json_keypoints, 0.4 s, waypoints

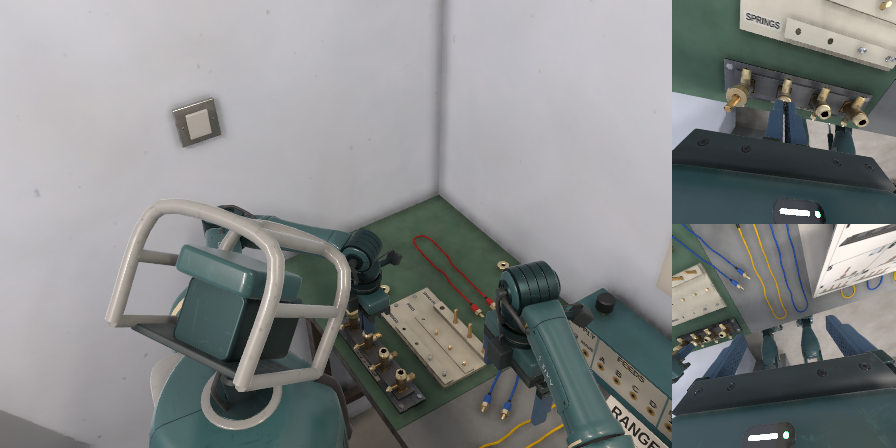R 413 -51 267, 0 0 -100, 0 -100 0, 110. L 330 306 81, -1 0 -100, 11 -99 0, 5. Base. Camera -5 -517 1096, 26 73 -64, 92 -39 -8
{"right": {"points": [413.2, -51.1, 387.3, 413.3, 14.0, 267.3, 413.2, -116.0, 267.2]}, "left": {"points": [330.1, 306.6, 200.9, 330.8, 293.9, 80.9, 328.2, 318.7, 80.9]}, "base": [0.0, 0.0, 0.000]}

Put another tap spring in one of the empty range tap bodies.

{"left": {"points": [330.0, 306.9, 200.7, 331.7, 286.8, 80.8, 327.2, 325.5, 80.6]}, "base": [-0.2, 0.3, 0.000]}
